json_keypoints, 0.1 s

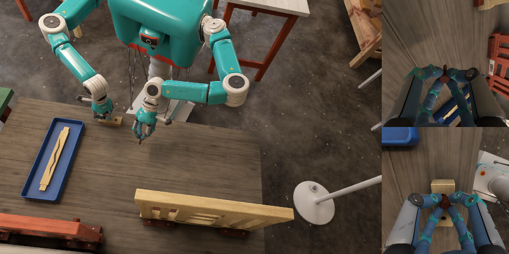R 496 -28 47, 1 -1 -100, -89 45 -1, 16, tips 0 -17 123, 16 0 123, 0 13 124, -14 0 124. L 544 188 130, 57 2 -82, 57 71 41, 12, tips 0 12 123, 14 0 122, 0 -13 123, -11 0 123. Base. Camera 912 436 1026, -49 -8 -87, -40 90 14
{"right": {"points": [494.8, -27.4, 166.9, 511.7, -36.3, 47.1, 479.3, -20.1, 46.8], "thumb": [0.0, -16.9, 123.1], "index": [15.8, 0.0, 123.3], "middle": [0.0, 12.7, 123.8], "ring": [-13.9, 0.0, 123.7]}, "left": {"points": [475.9, 185.1, 228.2, 553.3, 199.1, 136.2, 535.2, 176.5, 123.1], "thumb": [0.0, 12.4, 122.6], "index": [14.3, 0.0, 122.3], "middle": [0.0, -12.8, 123.1], "ring": [-11.3, 0.0, 122.7]}, "base": [0.0, 0.0, 0.000]}

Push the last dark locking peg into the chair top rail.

{"right": {"points": [495.6, -27.4, 185.4, 505.5, -32.8, 65.5, 487.2, -23.6, 65.3], "thumb": [0.0, -6.9, 119.1], "index": [-0.2, 0.0, 116.3], "middle": [0.0, 1.7, 116.8], "ring": [-0.9, 0.0, 116.7]}, "left": {"points": [475.9, 185.0, 228.3, 550.0, 194.9, 133.8, 538.6, 180.7, 125.6], "thumb": [0.0, -2.6, 114.3], "index": [-7.7, 0.0, 107.9], "middle": [2.0, 9.2, 109.1], "ring": [8.8, 0.0, 109.7]}, "base": [-0.1, 0.0, 0.001]}
